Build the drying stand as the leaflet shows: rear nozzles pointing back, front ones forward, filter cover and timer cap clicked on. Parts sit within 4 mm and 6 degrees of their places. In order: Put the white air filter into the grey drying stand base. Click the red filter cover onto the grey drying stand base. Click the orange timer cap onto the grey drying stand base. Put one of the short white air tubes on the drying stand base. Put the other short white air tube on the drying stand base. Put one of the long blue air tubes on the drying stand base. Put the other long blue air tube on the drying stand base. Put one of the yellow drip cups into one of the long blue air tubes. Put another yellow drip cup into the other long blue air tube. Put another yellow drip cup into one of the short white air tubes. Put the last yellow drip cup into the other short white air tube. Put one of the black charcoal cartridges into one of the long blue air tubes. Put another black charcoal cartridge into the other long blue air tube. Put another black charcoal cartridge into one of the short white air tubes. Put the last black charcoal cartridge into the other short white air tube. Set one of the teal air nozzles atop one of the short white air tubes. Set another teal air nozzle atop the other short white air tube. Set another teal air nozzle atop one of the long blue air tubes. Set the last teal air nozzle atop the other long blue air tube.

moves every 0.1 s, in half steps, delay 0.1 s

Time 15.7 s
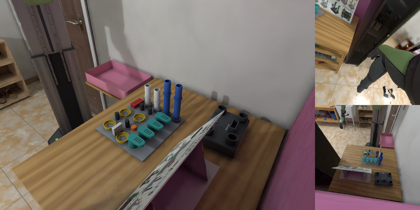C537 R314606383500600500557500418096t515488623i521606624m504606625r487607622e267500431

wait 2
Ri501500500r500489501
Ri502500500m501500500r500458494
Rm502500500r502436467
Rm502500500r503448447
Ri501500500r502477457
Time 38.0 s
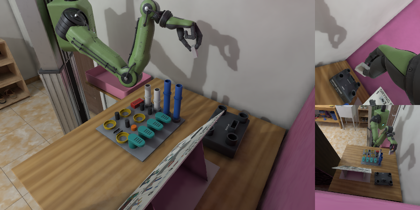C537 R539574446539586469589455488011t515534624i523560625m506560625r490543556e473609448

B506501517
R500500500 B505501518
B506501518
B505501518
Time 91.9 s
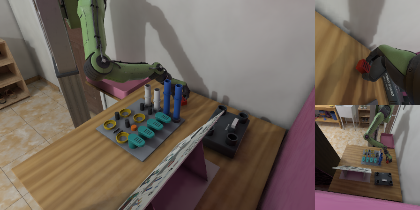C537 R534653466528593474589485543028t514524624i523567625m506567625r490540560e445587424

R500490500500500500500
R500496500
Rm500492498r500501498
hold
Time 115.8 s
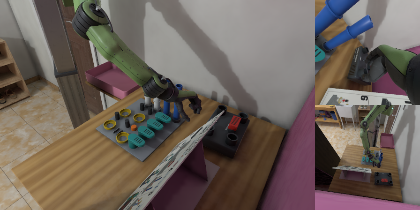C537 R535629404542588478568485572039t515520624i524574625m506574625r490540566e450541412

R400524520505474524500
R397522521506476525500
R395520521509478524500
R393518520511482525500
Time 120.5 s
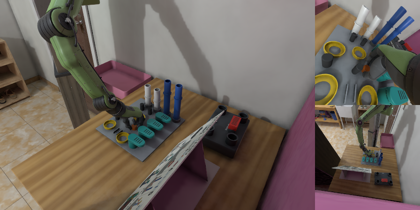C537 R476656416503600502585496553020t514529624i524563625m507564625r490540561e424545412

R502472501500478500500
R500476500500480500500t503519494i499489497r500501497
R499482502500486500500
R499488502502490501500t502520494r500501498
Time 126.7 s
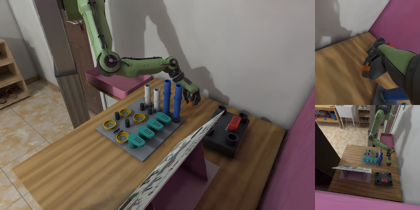C537 R545650454508599492590489457019t516529624i525562626m506563625r490543556e451591440

hold
hold
R509494493499504502500
R518486485497510501500
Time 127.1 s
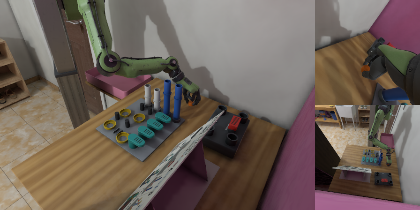C537 R545650454508599492590489457019t516529624i525562626m506563625r490543556e451591440

R529476475496518502500
R535468467495522504500
R540460463495526504500
R539456461496526502500
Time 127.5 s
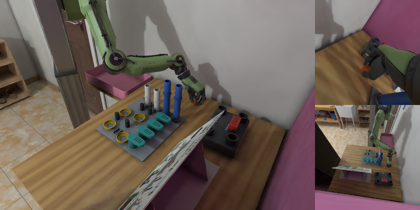C537 R551645449505599488583489446019t516529624i525562626m506563625r490543556e457590442

R538456460497526501500
R534458458498526499500
R533462457501526498500
R533466457501524498500
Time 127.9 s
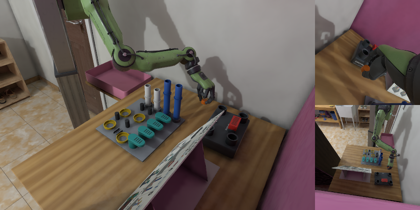C537 R559636440502599486572489431019t516529624i525562626m506563625r490543556e467587444

R531472456502522497500
R527480453503522495500
R524488451504522493500
R521494452504520493500
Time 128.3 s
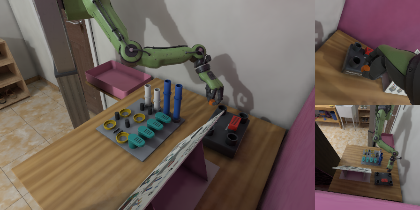C537 R566632431503599488559489420019t516529624i525562626m506563625r490543556e475583446

R517502452505518496500
R513508454505518496500
R508516456506520497500t502523493i497486495m500492497
R501520459505518499500
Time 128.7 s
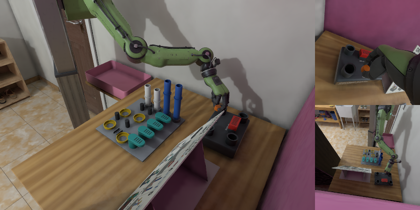C537 R569633422504600491547490412019t516529624i525562626m506563625r490543556e480579447

R495524465504516500500
R491524472506514501500
R491522481503512502500
R492516490503508502500
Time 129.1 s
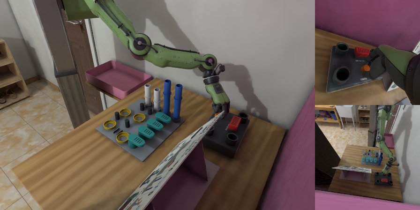C537 R569638415503600495537494407019t515529625i525562626m507563625r490543556e484577449

R493510496
R497506498
hold
hold
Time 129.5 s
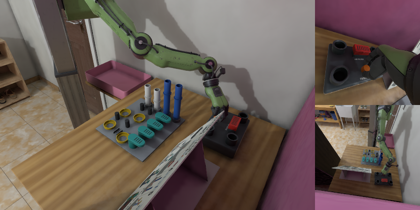C537 R567640414502600496535496406019t515529625i525562626m507563625r490543556e486576450

hold
R500504500500498500500
R500508500500496500500
R500510500500494500500
R500510500500494500500
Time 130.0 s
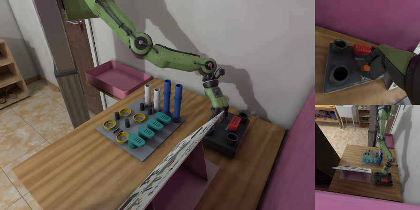C537 R568641414502600496536496407019t515529625i525562626m507563625r490543556e486576450

R499512502
R499510502500496500500
hold
hold
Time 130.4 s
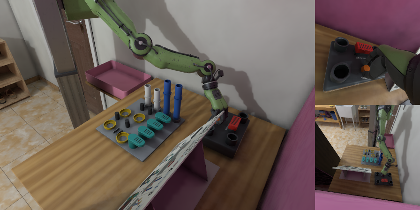C537 R568643414502600496539496408019t515529625i525563626m507563625r490543556e485577451

hold
R498502499500498500500t504528489i496483493m499489495
R498506499t506542478i495475489m499481491r500500501
R498510499500496500500t508549470i495471485m498477487
R500512500500494500500t508550469i494469484m498476487
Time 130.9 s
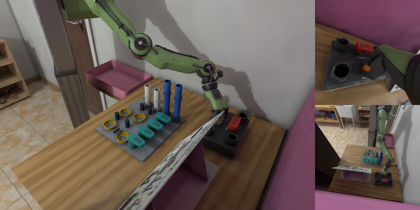C537 R568644414502600496540495409018t516530624i525562626m507563625r490543556e485577451

R499518502500494500500
R497524501500494500500r500500499
R497528501502494501500m497475487
R498532499501494503500t509550469i494472487m497474486
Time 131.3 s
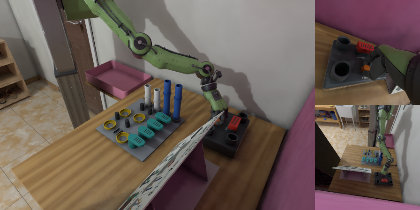C537 R568644414504600496544495410017t514530624i525562625m508563625r490543556e485577451

R497532498
R495530497501498503500
hold
hold
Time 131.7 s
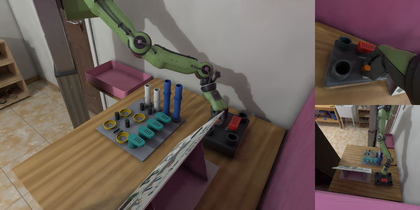C537 R568644414504600495546494412017t513531624i524562625m506563625r490543556e486577451

R495524497
R495518497500500504500
R495512497498502503500
R495504497
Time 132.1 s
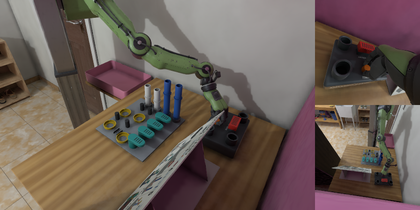C537 R568644414503600495546494412017t513531624i524562625m506563625r490543556e485577451

R497500498
R497496498499502502500
hold
hold
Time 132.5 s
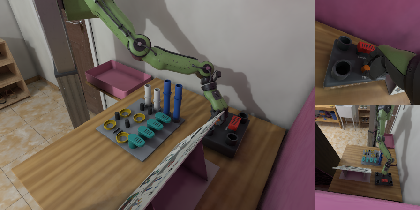C537 R568644414502600494545494411017t513531624i524562626m506564625r490543556e484578450

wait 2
R498498499500498500500
hold
R500498500
R500498500500498500500t506539480i496478491m499480490
